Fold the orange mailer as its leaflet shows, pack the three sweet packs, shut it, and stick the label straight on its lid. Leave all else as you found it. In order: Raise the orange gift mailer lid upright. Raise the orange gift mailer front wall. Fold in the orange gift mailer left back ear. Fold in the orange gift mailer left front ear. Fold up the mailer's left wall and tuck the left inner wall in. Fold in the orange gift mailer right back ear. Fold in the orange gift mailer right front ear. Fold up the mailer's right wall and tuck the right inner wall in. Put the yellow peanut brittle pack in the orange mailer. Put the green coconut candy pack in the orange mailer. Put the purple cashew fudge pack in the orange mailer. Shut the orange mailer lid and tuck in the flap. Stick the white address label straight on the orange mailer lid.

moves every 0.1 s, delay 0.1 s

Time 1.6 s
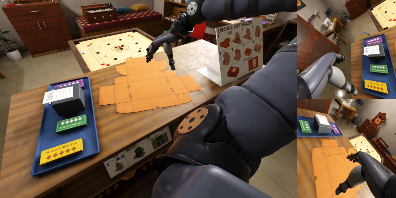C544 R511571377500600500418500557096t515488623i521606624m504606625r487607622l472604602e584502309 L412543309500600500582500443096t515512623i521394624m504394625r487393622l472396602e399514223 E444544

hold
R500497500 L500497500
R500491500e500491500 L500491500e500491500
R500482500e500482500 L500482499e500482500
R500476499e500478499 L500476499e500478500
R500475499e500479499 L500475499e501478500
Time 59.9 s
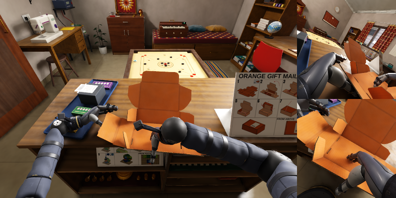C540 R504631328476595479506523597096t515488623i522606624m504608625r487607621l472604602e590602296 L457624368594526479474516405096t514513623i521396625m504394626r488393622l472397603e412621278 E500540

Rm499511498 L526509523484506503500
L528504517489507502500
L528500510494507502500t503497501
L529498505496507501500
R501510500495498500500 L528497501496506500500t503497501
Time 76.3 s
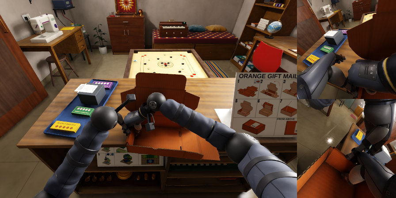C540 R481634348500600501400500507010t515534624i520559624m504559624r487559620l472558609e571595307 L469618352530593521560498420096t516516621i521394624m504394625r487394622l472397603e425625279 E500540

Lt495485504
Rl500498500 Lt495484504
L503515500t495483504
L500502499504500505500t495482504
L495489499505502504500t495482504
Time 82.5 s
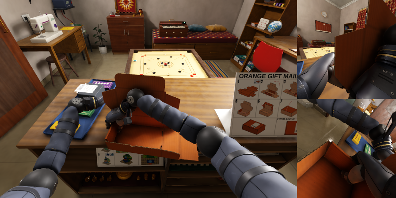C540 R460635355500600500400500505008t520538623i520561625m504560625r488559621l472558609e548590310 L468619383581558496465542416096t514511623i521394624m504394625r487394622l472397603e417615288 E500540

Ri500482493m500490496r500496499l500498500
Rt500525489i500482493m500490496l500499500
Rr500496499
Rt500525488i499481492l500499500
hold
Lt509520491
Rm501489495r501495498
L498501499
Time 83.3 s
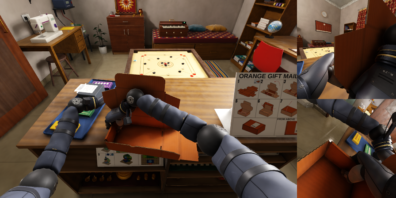C540 R460635355500600499400500505004t520540622i521560625m504558625r488557621l472556609e548590310 L468619383581558496466542416096t515512623i521394624m504394625r487394622l472397603e417615288 E500540

L499501507
L497501514t508518492
L482500510498502501500
L466499500498502502500t504508496
L455497488498496504500t503506497
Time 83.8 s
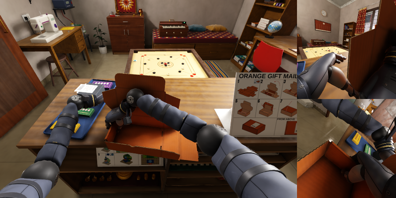C540 R460635355500600500400500505004t520540623i521559625m505558624r488556621l474557609e548590310 L459619386580560494464540416096t523519621i521394624m504394625r487394622l472397603e416610292 E500540

L455495479497489506500t500499500
L465493474495485507500t496497501
L479493474494484507500t492490504
L487493476494485507500t494491504
L491493476493485507500t497494502e472498469
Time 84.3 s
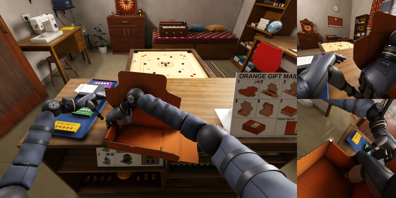C540 R460635355500600499400500506004t521540623i521559625m505558624r488556621l472556609e548590311 L444616373571570510485528405096t516514622i521394624m504394625r487394622l472397603e399615273 E500540

L492494476493485507500t499497501
L492494475493485506500
L493493476493485506500
L494494478493485506500
L497495484493485506500
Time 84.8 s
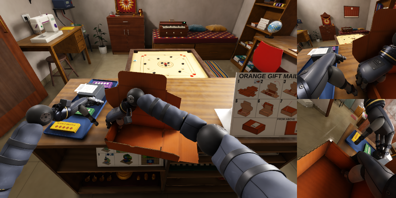C540 R461635356500600499400500506004t521540623i521559625m505558624r488556621l472556609e548590311 L440613360557580519511516402096t515512623i521394624m504394625r487394622l472397603e388613260 E500540

L501497490493485506500
L504498495493485507500
Rt501525488m500491496r500497499l500501500 L506498498493485507500
L507498499493484507500
L508498499493484507500
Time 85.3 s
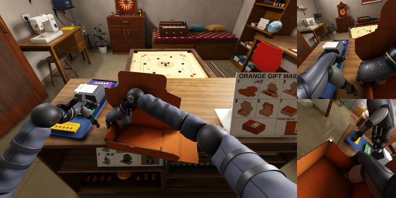C540 R461635355500600499400500506004t521540623i521559625m505558625r488556621l473556609e548590311 L441612358541588523536507407096t515512623i521394624m504394625r487394622l472397603e393614266 E500540

L508499499493485507500
L509500498494486506500
L515502497495489505500
L520505497497493503500
L514505499
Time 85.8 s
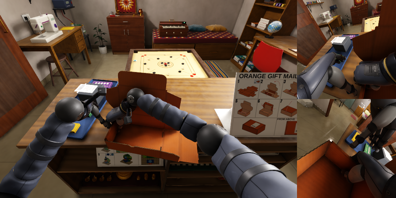C540 R460635355500600499400500506004t521540623i521559625m505558625r488556621l472557609e548590311 L448612356527594523556503417096t515512623i521394624m504394625r487394622l472397603e403615277 E500540

L504502500499500501500
L500501500
hold
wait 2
L500501501
L500501502
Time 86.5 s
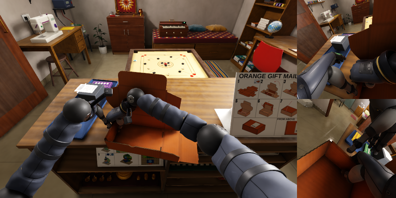C540 R461635356500600499400500506004t521540623i521559625m505558625r488556621l472557609e548590311 L449613356526594522556503417096t515512623i521394624m504394625r487394622l472397603e404615278 E500540

hold
hold
hold
L500507500
L501512500
L500513500
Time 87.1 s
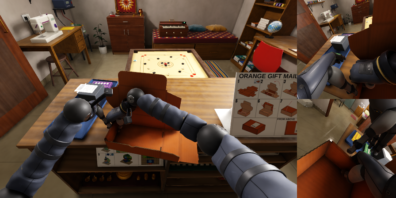C540 R461635356500600499400500506004t521540623i521559625m505558625r488556621l472557609e548590311 L449616356526594522556503417096t515512623i521394624m504394625r487394622l472397603e404616277 E500540

L500511501
Rt502524488m500490495r500496498l500499500 L500513500
L501516500
Lt496497501
Lt494495501
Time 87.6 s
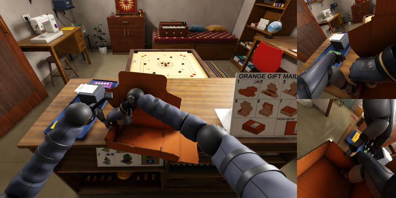C540 R461635356500600500400500506004t521540623i521559625m504558624r487555621l473556609e548590311 L449618357528594521556501417096t521517621i521394624m504394625r487394622l472397603e404618275 E500540

Lt491492502
Lt490490503
Lt490490503
Lt489489503
Lt489488503
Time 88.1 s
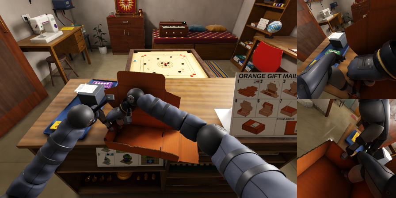C540 R460635356500600499400500506004t521540622i521560625m504558625r487556621l473556609e548590311 L449620357528594521557502418096t518517621i521394624m504394625r487394622l472397603e404618275 E500540

L497497501t489487503
L497490501t489487503
Rt501522490i499479491 L496486502t491489502
Rt499521490r500499500 L495485502t495493501
L496490501t498495501
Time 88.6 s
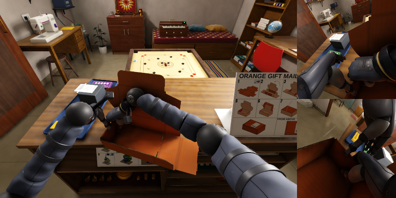C540 R460635356500600499400500506002t523541622i522560625m504556624r488553620l473556609e548590311 L449615357527594522557503418096t509507624i521394624m504394625r487394622l472397603e404616277 E500540

Rt499523490i498479491l500499500 Lt505504499
Lt507508499
Lt506507499
L500501501500501499500t503502500i500503501m500503500r500502499l499500500
L496502502502505497500
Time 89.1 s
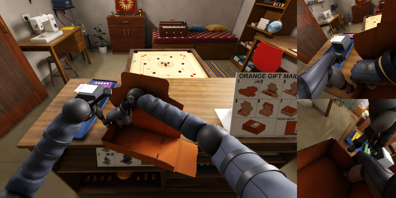C540 R460635356500600500400500506002t522541623i520559625m504556624r487552620l473555609e548590311 L448614357527594522556503417096t514511623i521394624m504394625r487394622l472397603e403616277 E500540

L491503504503511494500t501501500i500499500m500499500r500499500l500498499e481498482
L489504504504513493500m500498500
L490506503504513493500
L492513498503509495500t500501500i500499500
R501503501 L495520493502505497500
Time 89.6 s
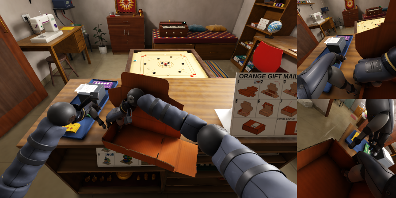C540 R461635356500600499400500506002t522541623i520559625m504556624r487552620l473555609e548590311 L444616358541589520539503408096t516512623i521395624m504394625r487393622l472396602e394616266 E500540

R501502501 L502519492
R500501501t498523489 L507514495
R500500502 L507507497500496500500
R500500503e500494503 L504502499500492500500
R499500504e500491504 L503501499499491500500
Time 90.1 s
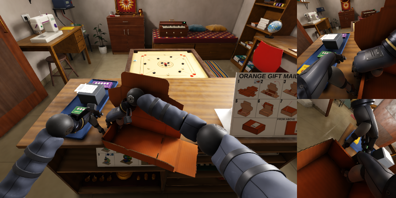C540 R460635356500600499400500506002t522541623i520559625m504556624r487552620l473555609e548589311 L445623355542588522540504408096t514512623i521394624m504394625r487393622l472396602e396619261 E500540

R499501505e499492503 L504501499500491500500
R500501505e499495502 L504501499500491500500
R500501504e499496502 L504501499500491500500t504503499
R499501504e499494502 L504501499500491500500t505504499
R499501505e498495501 L503499500500491500500t506505499
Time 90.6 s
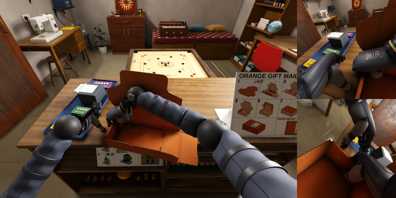C540 R461635358501600499400501506003t520539623i520558624m504556624r487553620l473555609e548584313 L446623355538588528554504416096t511509624i521394624m504394625r487393622l472396602e401622262 E500540

Rt500526487i500482492m500492496r501498499e498498500 L499491503t507506499
R498501501 L496481507500497500500
L499477510498498502500t507507498
L506479510496497504500
L510487508494496507500t500501500
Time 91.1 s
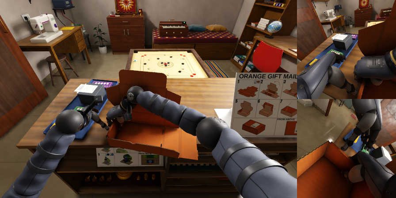C540 R460635359501600500400501506003t520539623i522558625m504556624r488554620l473555609e547584313 L446616358534589530561504421096t518515622i521394624m504394625r487393622l472396602e405620272 E500540

L511495505493496508500t497497501
L507499502t497497501
hold
Lt499499500
hold
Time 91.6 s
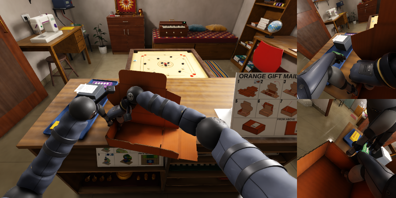C540 R460635359500600500400500506003t520539623i522558625m504556624r488554620l473555609e547584313 L449614359525594524564503423096t516513623i521394624m504394625r487393622l472396602e409618279 E500540

hold
hold
Rt501526488i498481491m501492497r500497499 L500499500
hold
hold
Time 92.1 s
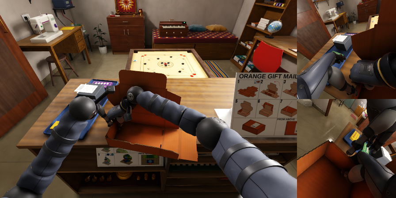C540 R460635359500600500400500506003t523538623i527557624m504555624r488553620l473555609e547584313 L449614359525594524564503423096t515512623i521394624m504394625r487393622l472396602e409617279 E500540

Ri493480490m500494497
hold
hold
L500500500
hold
Rr501497499
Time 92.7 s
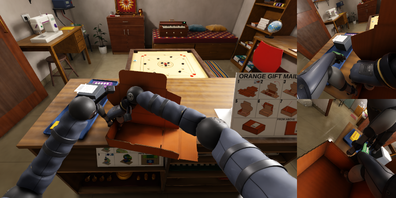C540 R460635359500600500400500506003t522538623i524557625m504555624r488553620l473555609e547584313 L449614359525594524564503423096t515512623i521394624m504394625r487393622l472396602e409617279 E500540

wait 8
Rt498527487i495479490r500496498
hold
hold
hold
L501501503500507501500
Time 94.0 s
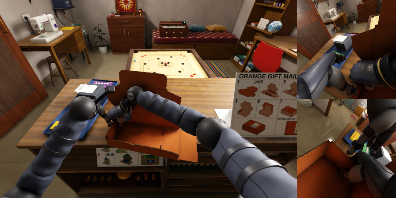C540 R460635359500600500400500506003t522538623i523557625m504555624r488552620l473555609e547584313 L449614359525594524564503423096t515512623i521394624m504394625r487393622l472396602e409617279 E500540

L501503505500513501500
L500507503500509500500
L500510501500503499500
Ri497480490m501494497 L500511501500501500500e496502495
L500511501e496501496
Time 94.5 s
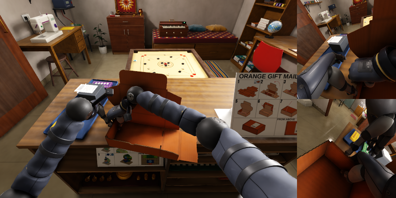C540 R460635359500600500400500506003t522538623i523557625m504555624r488552620l473555609e547584313 L449617361528594521553503416096t516513623i521394624m504394625r487393622l472396602e406617277 E500540

Ri500483492r501496498 L501513500
Ri503488495 L502517499t498498501
Ri502486494m500495497 Lt497497501
Ri500484493m500495498 Lt496496501
L504515499t494496501
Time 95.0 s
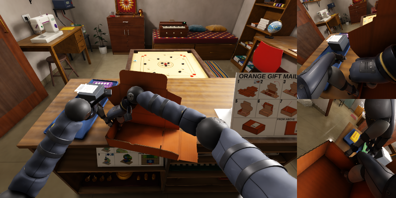C540 R460635359500600500400500506003t521539623i519557624m505555624r488552620l473555609e547584313 L448618361530593519553501415096t519515622i521394624m504394625r487393622l472396602e405617277 E500540

Lt494495501
Lt493494501
Lt492494501
Lt492493501
R500501501
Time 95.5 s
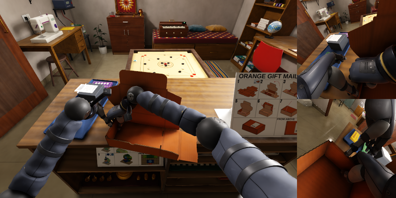C540 R460635359500600500400500506003t522539623i520557624m505555624r488552620l473555609e547584313 L448618361530593519553500415096t517514622i521394624m504394625r487393622l472396602e405617278 E500540

Lt492492501
Lt491492501
Lt491492501
Lt491492501
Lt490493501
Lt490493500
hold
Lt489493500
Lt488493500
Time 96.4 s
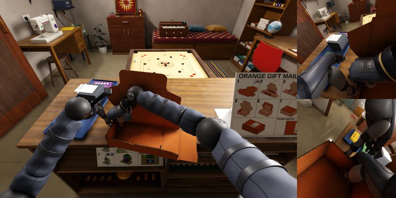C540 R460635359500600500400500506003t522539623i520557624m505555625r488552620l473555609e547584313 L449617361531593518553499415096t516513622i521394624m504394625r487393622l472396602e405617278 E500540

hold
Lt487493500
Lt488493500
Lt489493500
Lt490493500
Lt491494500
hold
Rt498526488r500495497 Lt492494500
Lt493494501
hold
Lt494494501
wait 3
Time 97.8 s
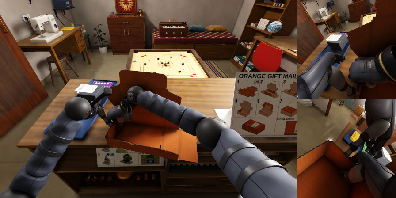C540 R460635359500600500400500506003t521539623i520557624m505555624r487552619l473555609e547584313 L449617361530593518553500415096t518514622i521394624m504394625r487393622l472396602e405617278 E500540

hold
hold
Lt494494501
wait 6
Lt494494500
hold
Lt495493501
Rt497526487 L502517501
L502520501
L502522501
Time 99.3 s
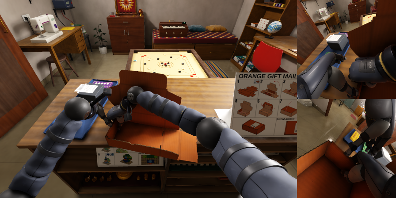C540 R460635359500600500400500506003t521539623i520557624m505555624r487552619l473555609e547584313 L448618361531593518553500415096t518515621i521394624m504394625r487393622l472396602e405617278 E500540

L503524501
L503524501
hold
hold
hold
hold
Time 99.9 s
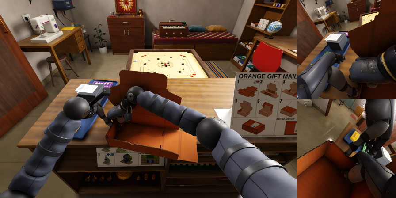C540 R460635359500600500400500506003t521539623i520557624m505555624r487552619l473555609e547584313 L448618362532593517552498415096t519516621i521394624m504394625r487393622l472396602e405617278 E500540

Lt492491502
hold
hold
hold
hold
Lt491491501
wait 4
Lt492492501
hold
hold
R500502501
R500503501t496521491i500488495m500496498e502496502
R500504501t495518493i500490496m500497498r501496498e502495502
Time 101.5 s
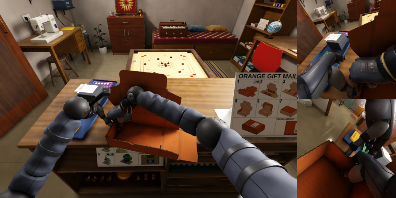C540 R460635360500600500400500506003t521539623i520557624m505555624r487552619l473555609e547584314 L448618362532593517552498415096t519515621i521394624m504394625r487393622l472396602e405617278 E500540

R500505501t495515495i500491497m500497499e502496501
Rt495513495m500498499r501497498
R500505502500500500500t495512496i499492497
Rt495511496 Lt491492502
Rt495510496i500493497r500498499
Ri501494498
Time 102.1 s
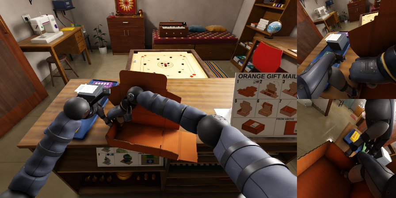C540 R460635360500600500400500506004t520538623i519557624m505556624r488553619l473555609e547582314 L448618362532593517552498415096t519516621i521394624m504394625r487393622l472396602e405617278 E500540

Rr500499499
Rt495510497 Lt491490502
R500505502m500499499 Lt491491501
hold
Rt495509497r500499500
hold
Lt492492501
hold
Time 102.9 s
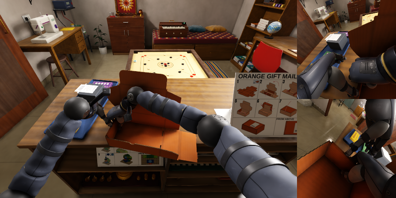C540 R460635360500600500400500506004t520538623i520558625m505556624r488553619l473555609e547582315 L448618362532593517552498415096t519515622i521394624m504394625r487393622l472396602e405617278 E500540

hold
L503525501
R500504502t496507498i500495498m500499500e502497501 L504526501
Rt496506498 L504527501
Ri500496499r501500500 L505528501
Rt497505498 L505528501
Rr500501500
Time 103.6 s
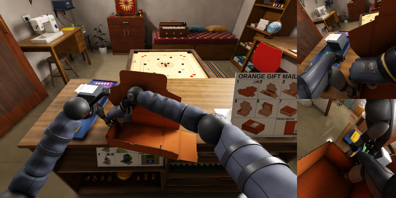C540 R460635360500600500400500506005t519537624i520558625m505556625r488554620l473555609e548581315 L448618362533593517552497414096t520515621i521394624m504394625r487393622l472396602e405617278 E500540

Rt498505499i500497499
Rr499503502
hold
Rr500502501
hold
Rr500499500
Lt491491502
hold
Rt499505498
L505528500
hold
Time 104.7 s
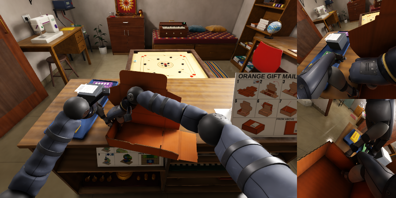C540 R460635359500600500400500506005t519537624i520558625m505556625r487556621l473555609e548581315 L448619362533593517552497415096t520516621i521394624m504394625r487393622l472396602e405617278 E500540

Lt490491501
hold
hold
Lt490491501
hold
Lt491491502
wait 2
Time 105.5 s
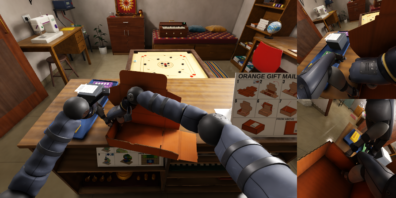C540 R460635359500600500400500506005t519537624i520558625m505556625r487556621l473555609e548581315 L448619362533593517552497415096t520516621i521394624m504394625r487393622l472396602e405617278 E500540

hold
Lt490491501
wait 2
Lt491491502
Rt500505499m499500500r500499500
Rt500503499i500498499m499500500
R500502503t500501500i500499500m501500500r500501500 Lt491490502
R500501503t500499500i500501500m501501500r500502500l500501500e501495502 Lt491491501
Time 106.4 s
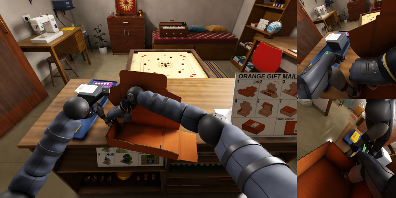C540 R460635359500600500400500506006t520537624i520558625m504557625r487555621l473555609e548581315 L448619362533593517552497415096t520517621i521394624m504394625r487393622l472396602e405617278 E500540

R500500503t500498500i500503500m501503500r500504500l500503500
R500499503t499497500i500504500m500504500r500504500l500505500 Lt490491501
R500499503t499494499i500507500m500508500r500509500l499509500 Lt492491502
R500499503t497492500i500506500m499508500r500509500l500508500 Lt491490502
Rt497494500r500507500l500509500
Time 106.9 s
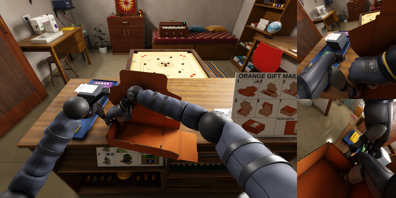C540 R460634359500600500400500506019t519531624i520564625m505563625r487563621l472562609e548579316 L448618362533593517552497414096t521517621i521394624m504394625r487393622l472396602e405617278 E500540

R501502503t497497501l500507500
Rl500504500 Lt490489502
Ri501501500
Rt499500500m500501501
Lt489490502
R500503504
R501505505
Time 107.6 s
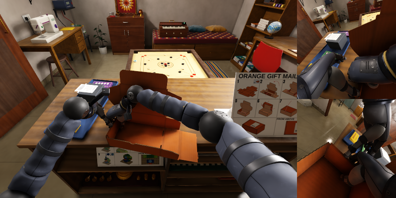C540 R460633360500600500400500506027t515526625i521568625m504568626r487568621l473570609e548579316 L448618362533593517552497414096t521517621i521394624m504394625r487393622l472396602e405617278 E500540

hold
Lt489490502
R500502503
Lt488490501
hold
